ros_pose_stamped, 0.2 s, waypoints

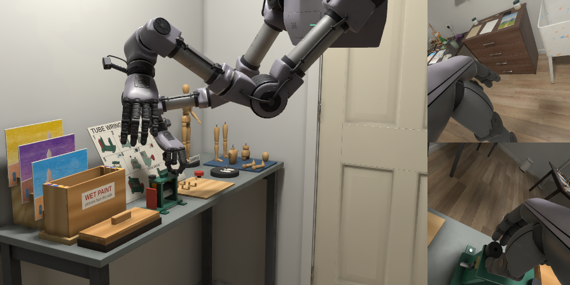R 359 -426 126, 1 1 -100, -58 82 0, 28, tips 15 25 124, 22 68 125, 5 69 125, -11 40 66, -27 37 60. L 598 198 374, 12 -2 -99, -13 -99 0, 96, tips 15 12 123, 26 -105 124, 5 -106 125, -16 -106 122, -40 -102 103. Base. Camera 760 1426 601, -28 -94 -20, -96 28 0
right_pose: {position: {x: 0.3587, y: -0.4260, z: 0.1259}, orientation: {x: -0.302, y: 0.953, z: 0.002, w: 0.006}}
right_gripper: {position: 0.0283}
right_thumb: {thumb_x: 0.0152, thumb_y: 0.0251, thumb_z: 0.1240}
right_index: {index_x: 0.0224, index_y: 0.0681, index_z: 0.1255}
right_middle: {middle_x: 0.0050, middle_y: 0.0686, middle_z: 0.1250}
right_ring: {ring_x: -0.0113, ring_y: 0.0399, ring_z: 0.0660}
right_little: {little_x: -0.0270, little_y: 0.0375, little_z: 0.0596}
left_pose: {position: {x: 0.5979, y: 0.1981, z: 0.3737}, orientation: {x: 0.996, y: -0.065, z: 0.059, w: 0.004}}
left_gripper: {position: 0.0960}
left_thumb: {thumb_x: 0.0150, thumb_y: 0.0120, thumb_z: 0.1231}
left_index: {index_x: 0.0259, index_y: -0.1054, index_z: 0.1244}
left_middle: {middle_x: 0.0050, middle_y: -0.1062, middle_z: 0.1253}
left_ring: {ring_x: -0.0161, ring_y: -0.1064, ring_z: 0.1217}
left_little: {little_x: -0.0397, little_y: -0.1020, little_z: 0.1032}
base: {forward: 0.0000, left: 0.0000, turn_left: 0.000}

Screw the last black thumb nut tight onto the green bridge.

right_pose: {position: {x: 0.3581, y: -0.4261, z: 0.1263}, orientation: {x: -0.301, y: 0.954, z: 0.002, w: 0.001}}
right_gripper: {position: 0.0239}
right_thumb: {thumb_x: 0.0152, thumb_y: 0.0276, thumb_z: 0.1240}
right_index: {index_x: 0.0219, index_y: 0.0641, index_z: 0.1255}
right_middle: {middle_x: 0.0050, middle_y: 0.0656, middle_z: 0.1250}
right_ring: {ring_x: -0.0115, ring_y: 0.0401, ring_z: 0.0652}
right_little: {little_x: -0.0270, little_y: 0.0374, little_z: 0.0597}
left_pose: {position: {x: 0.5972, y: 0.1976, z: 0.3729}, orientation: {x: 0.996, y: -0.065, z: 0.059, w: 0.005}}
left_thumb: {thumb_x: 0.0150, thumb_y: 0.0119, thumb_z: 0.1231}
base: {forward: -0.0001, left: -0.0001, turn_left: 0.000}
